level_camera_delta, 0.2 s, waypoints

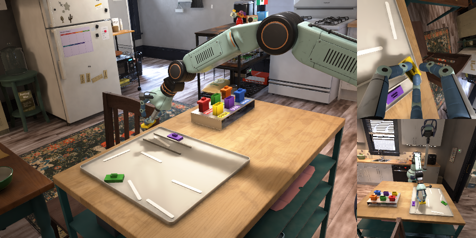R -149 460 1081, -58 76 29, 4 -33 94, 20, tips 0 -19 146, 13 8 145, -17 10 146. Base. Camera 574, -3 40 92, 100 6 0

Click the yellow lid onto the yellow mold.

R547489524500505500496t500502499i500500500m502498499 B500500500
